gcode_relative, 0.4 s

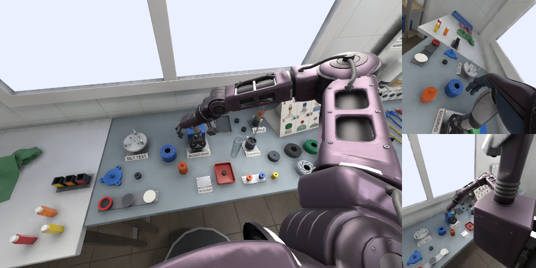R 464 -91 162, 0 0 -100, 50 86 0, 53, tips 12 6 104, 20 72 106, 6 73 106, -9 33 56, -18 33 50. Base. Head -18 52. Camera 123 -26 618, 59 -19 -79, -31 -95 0

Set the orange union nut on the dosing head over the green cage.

G91 G1 X-39.8 Y39.6 Z-30.7 A0.0 B0.0 C0.0 S53.7
